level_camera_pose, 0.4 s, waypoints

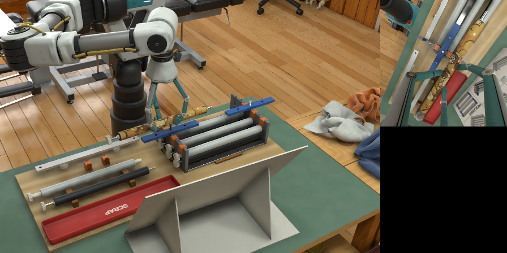R -50 786 1126, 0 100 1, 52 0 -85, 47, tips 0 -8 199, 34 22 199, -34 22 200. Base. Camera 958, 2 58 81, 100 -4 0
R488697532500600501552500415047t500500500i500500500m500500500 B500500500

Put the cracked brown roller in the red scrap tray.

R466696493500600500552500415032t500529488i494477497m507477496
